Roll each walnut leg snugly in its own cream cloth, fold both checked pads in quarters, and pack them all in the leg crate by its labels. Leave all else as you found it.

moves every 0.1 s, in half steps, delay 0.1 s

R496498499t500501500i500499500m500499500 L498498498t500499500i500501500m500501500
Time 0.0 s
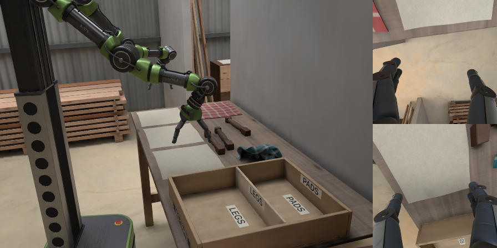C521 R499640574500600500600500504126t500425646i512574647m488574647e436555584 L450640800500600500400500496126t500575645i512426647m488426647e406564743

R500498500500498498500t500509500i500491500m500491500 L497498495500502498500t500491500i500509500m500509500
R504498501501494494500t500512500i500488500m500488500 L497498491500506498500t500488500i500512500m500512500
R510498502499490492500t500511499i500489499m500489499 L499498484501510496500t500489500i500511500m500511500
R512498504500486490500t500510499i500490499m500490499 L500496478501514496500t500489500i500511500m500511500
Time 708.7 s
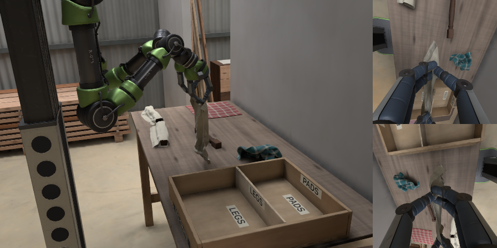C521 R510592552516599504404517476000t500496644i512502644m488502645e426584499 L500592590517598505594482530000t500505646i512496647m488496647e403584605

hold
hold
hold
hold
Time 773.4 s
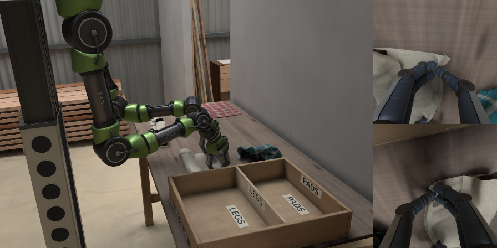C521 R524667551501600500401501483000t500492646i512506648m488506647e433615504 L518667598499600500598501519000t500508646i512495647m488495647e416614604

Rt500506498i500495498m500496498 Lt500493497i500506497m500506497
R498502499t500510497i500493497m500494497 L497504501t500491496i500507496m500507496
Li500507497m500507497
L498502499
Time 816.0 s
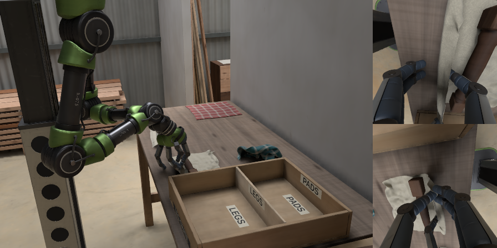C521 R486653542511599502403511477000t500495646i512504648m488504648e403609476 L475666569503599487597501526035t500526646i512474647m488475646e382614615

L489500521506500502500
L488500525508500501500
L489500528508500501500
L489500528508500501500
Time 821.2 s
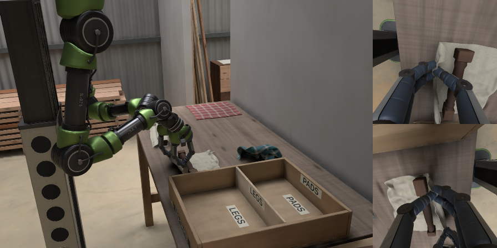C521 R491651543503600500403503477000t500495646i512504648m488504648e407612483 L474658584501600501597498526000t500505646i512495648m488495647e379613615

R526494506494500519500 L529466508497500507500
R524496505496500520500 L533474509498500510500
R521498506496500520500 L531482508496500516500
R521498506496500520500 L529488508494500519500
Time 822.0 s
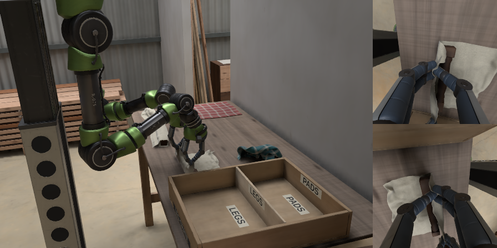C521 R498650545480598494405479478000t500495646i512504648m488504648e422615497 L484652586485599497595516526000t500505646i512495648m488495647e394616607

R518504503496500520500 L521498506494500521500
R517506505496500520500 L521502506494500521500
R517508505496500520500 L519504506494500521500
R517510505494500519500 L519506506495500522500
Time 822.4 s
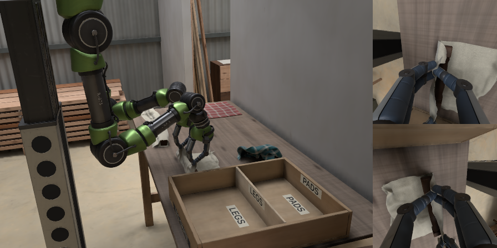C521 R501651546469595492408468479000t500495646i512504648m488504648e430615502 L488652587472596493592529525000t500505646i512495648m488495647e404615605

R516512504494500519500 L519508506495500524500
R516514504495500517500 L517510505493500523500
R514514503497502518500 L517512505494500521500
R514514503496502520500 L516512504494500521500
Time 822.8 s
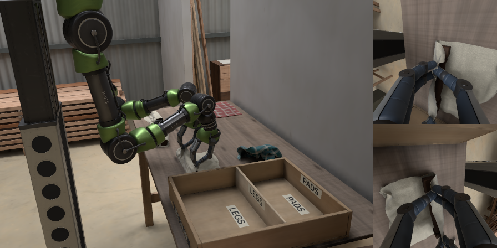C521 R504653546458590489412457480000t500495646i512504648m488504648e438615506 L491653588459591490588542524000t500505646i512495648m488495647e413614604

R514514503496500520500 L516512504495500522500
R514514503496500520500 L514512503495500522500
R512516503495500517500 L514514503494500521500
R512516503495500517500 L511512505494502519500
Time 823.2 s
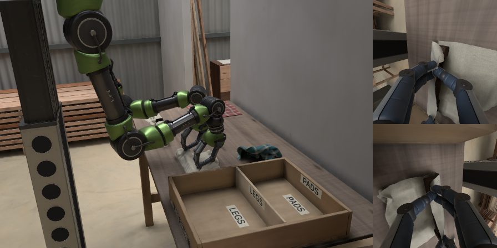C521 R506655547448584488418446481000t500495646i512504648m488504648e445613510 L493656589448585487582553522000t500505646i512495648m488495647e422612603

R507516503496500516500 L509512504495502517500
R507514503497500514500 L507510503496502516500
R506512502497500512500 L506510502497500514500
R504510502499500508500 L506508502498500510500
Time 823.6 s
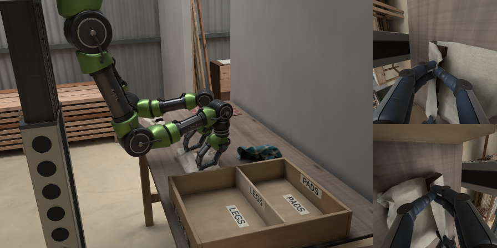C521 R508658547440579485423438483000t500495646i512504648m488504647e450612512 L495658589439578485576562520000t500505646i512495648m488495647e429610603

R502506501500500506500 L504506502499500508500
R500504500 L502504501
R498502499499500502500
hold
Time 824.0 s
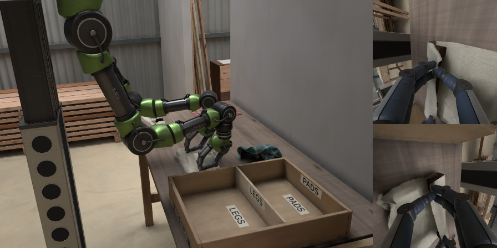C521 R508659547437576485425435483000t500495646i512504648m488504647e453611513 L496659590436575485573566519000t500505646i512495648m488495647e432609603

hold
hold
R500500500 L500502500
R502502501 L502504501
R504506502 L504506502
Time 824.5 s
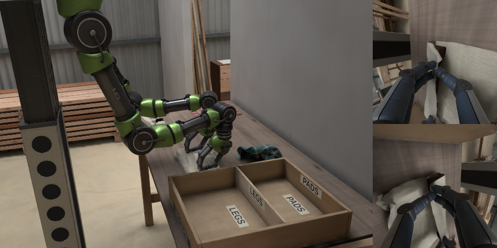C521 R508660547437576485426435483000t500495646i512504648m488504647e453611514 L496659590436575485573566519000t500505646i512495648m488495647e433609603

R504506502 L504508502
R504506502 L504508502
R504504502 L504508502
R502504501
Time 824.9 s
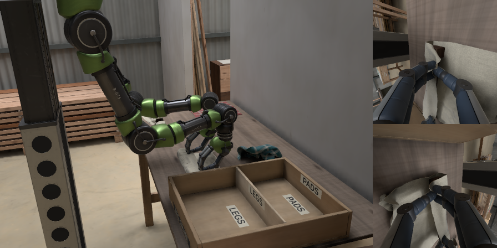C521 R509661548437576485426435483000t500495646i512504648m488504647e454610514 L497661590436575485572566519000t500505646i512495648m488495647e433608603

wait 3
Lt500489495m500507497
Rt500507496i500495497m500495497 Lt500494497i500506497m500503498
Rt500497498i500504498m500504498 Lt500504498i500497498m500496499
Rt500490499i500510499m500510499 Lt500510499i500491499m500491500
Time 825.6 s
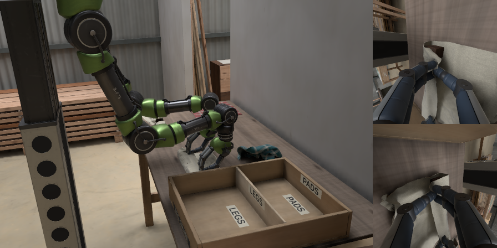C521 R510661548437576485426435483000t500495646i512504647m488504647e454610514 L497661590436575485573566519000t500505646i512495648m488495647e434608603

Rt500489500i500511500m500511500 Lt500511500i500490499m500490500
Rt500491501i500509501
Rt500496500i500504500 Lm500497500
Rt500499500m500501500 Lt500501500
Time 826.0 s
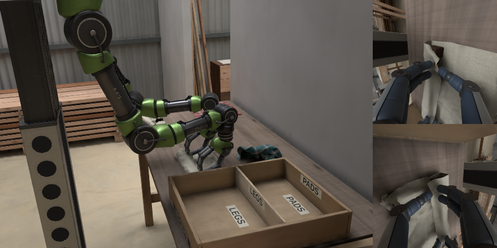C521 R510661548437576485426435483012t500485645i512514647m488514647e454610514 L497661590436575485573566519012t500515646i512486646m488486646e434608603

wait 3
R502498501 L502498501
R506498502 L508498501
R514496503501500498500 L514498503499500497500
R519494506502500496500 L519498506500500496500
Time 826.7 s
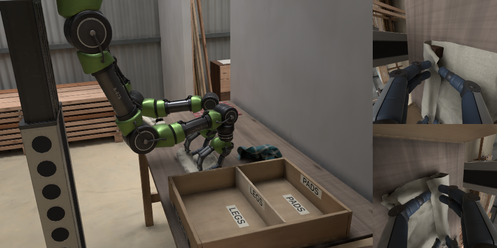C521 R510661548437576485426435483015t500483645i512515646m488515647e455610514 L498661590436575485573566519014t500516646i512485646m488485646e434608603

R521492506501500492500 L522496509501500492500
R519490506503500488500 L526492511503500488500
R515488506504500484500 L524490510504500484500
R513486505505500483500 L522488509505500483500
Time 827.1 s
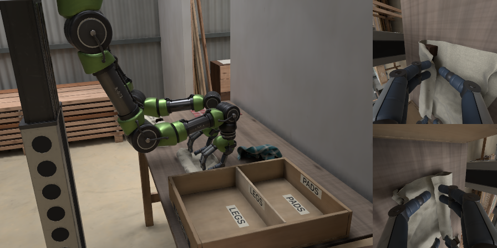C521 R514660549440579485423438483015t500483645i512515646m488515647e456609515 L502661591439577485575563519014t500516646i512485646m488485646e436607603

R509486504504500480500 L519488508505500483500
R507488503504500480500 L517486507505502483500
R507490503504500480500 L515488506506502481500
R507490503503500482500 L515488506506500481500
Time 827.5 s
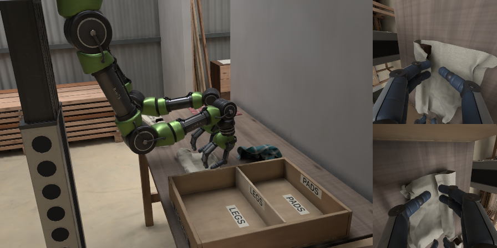C521 R516659550449585488417447481015t500483645i512515646m488515647e453611514 L506659593446583487581555521014t500516646i512485646m488485646e435608603

R506492502505500483500 L513492505504500480500
R506494502505500483500 L513494505504500480500
R506496502506500481500 L512496507506502481500
R506496502504500480500 L512496507506502481500
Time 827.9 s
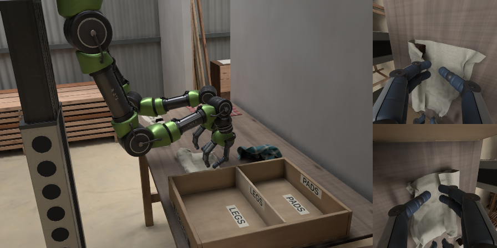C521 R518657550458590490412457480015t500483645i512515646m488515647e450612512 L509658594456589490587545522014t500516646i512485646m488485646e432609603

R506498502504502480500 L511498505505502483500
R505498504503502482500 L511498505503502482500
R503498503503502482500 L509498504503502482500
R504498502503500482500 L509498504503500482500
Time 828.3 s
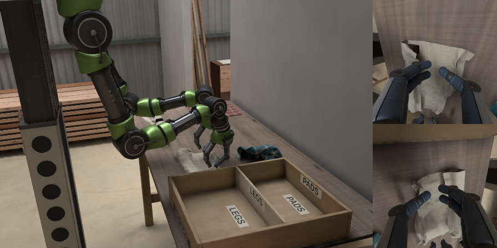C521 R519657551468594492408467480015t500483645i512515646m488515647e446613511 L511658595466594493591535522014t500516646i512485646m488485646e429610603

R502498501504500484500 L507498503505500483500
R502498501503500486500 L506498502504500484500
R502498501502502490500 L504498502503502488500
R500500500501502492500 L502500501
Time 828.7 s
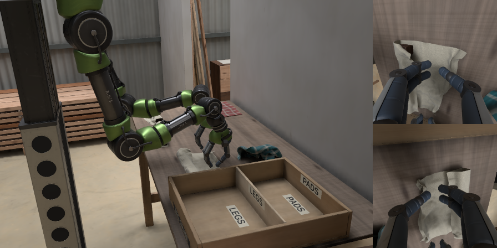C521 R520657551477597494405476480015t500483645i512515646m488515647e442614509 L513658596475597495594525523014t500516646i512485646m488485646e425611603

L500500500502500496500
hold
hold
hold
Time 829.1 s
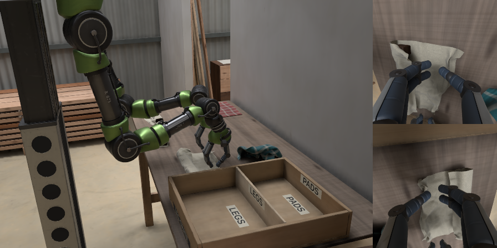C521 R521657551480598495404480480015t500483645i512515646m488515647e441614508 L514658596478598496595522522014t500516646i512485646m488485646e424612603

R499498502501500498500t500496500i500504500m500504500 L499498502501500498500t500503500i500497500m500496500
R501500503502500494500 L503500503500500496500
R503502503501500492500t500497500 L507502505501502492500m500497500
R504506502503500488500 L509504506503502488500
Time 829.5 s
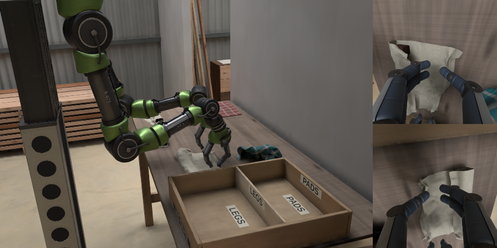C521 R521657552482598496404482480021t500480645i512518646m488518647e440614508 L514658596480598496595520522019t500519646i512482646m488482646e423612604

R506508502503502486500 L510508506503502486500
R506512502504502484500 L510510506503502486500
R505514504504502484500 L509514504503502486500
R505516504502502486500 L509516506504502484500
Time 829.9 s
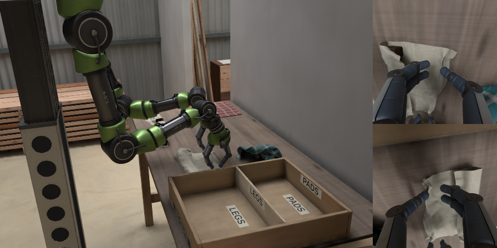C521 R522659552490599497402489481022t500480645i512519646m488519647e438615507 L516659597487599498597513521020t500519646i512482646m488482646e421612604

R505520504502502486500 L509520506502502484500
R505524504502502486500 L508524507502500484500
R503528503503502488500 L504528506503500488500
R500530500502502490500 L501530503502500490500
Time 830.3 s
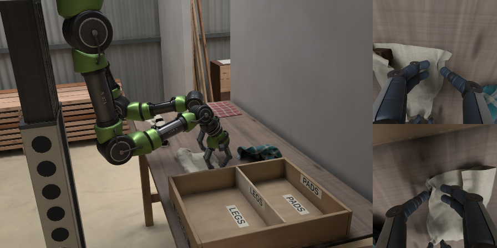C521 R524663553498600498402497482022t500480645i512519646m488519647e435615505 L518663598496600500598504521021t500519646i512482646m488482646e418613604

R498526499 L502524501
R498518499 L500518500
R500510500
L497504501
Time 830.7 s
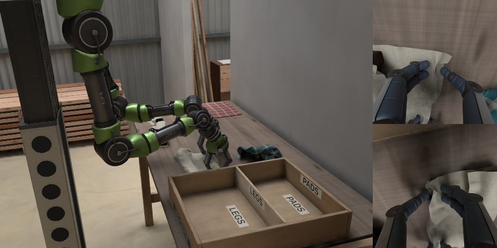C521 R524667553501600499402501482022t500480645i512519646m488519647e433615504 L519667599499600500598501521021t500519646i512482646m488482646e416614604

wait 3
L498500499
R498500499 L498502499
R498502499 L498504499
L498506499t500501500
hold
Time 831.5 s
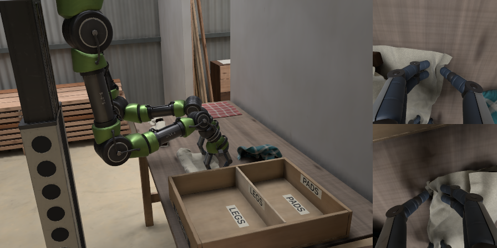C521 R524667553501600499402501482022t500480645i512519646m488519646e433615504 L519668599499600501598501521020t500519645i512482646m488482646e416614604

L498504499
R500502500
hold
Lm500500501
Rm500501501 Lt500502501
Ri500500501 Li500499501
hold
Rt500504500i500497500m500497500 Lt500497500i500504500m500504500
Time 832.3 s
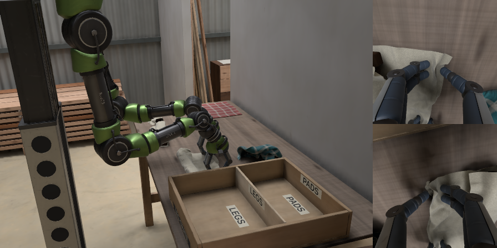C521 R524667553501600499402501482022t500480645i512519647m488519646e433615504 L519668599499600500598501521020t500519645i512482647m488482647e416614604

Ri500495500m500495500 L498504499t500495500i500505500m500505500
R497502501t500504500i500495500 Li500505500m500505500
Rt500505500i500495500m500496500 Lt500495500i500505500m500505500
Ri500495500m500496500 L496502498t500495500i500505500m500505500
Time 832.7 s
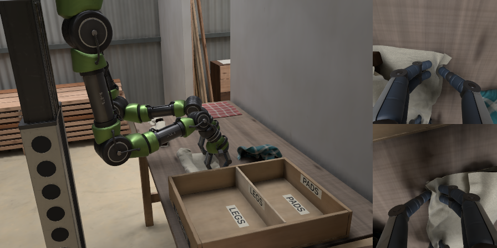C521 R524668553501600499402501482014t500484645i512515647m488515646e433615504 L519668599499600500598501521012t500515645i512486647m488486647e416614604

Rt500505500i500495500m500496500 Lt500495500i500505500m500505500
Rt500505500i500495500m500496500 Lt500495500i500505500m500505500
Rt500505500i500495500m500496500 L498504499t500495500i500505500m500505500
R498502499t500505500i500495500m500496500 Lt500495500i500505500m500505500
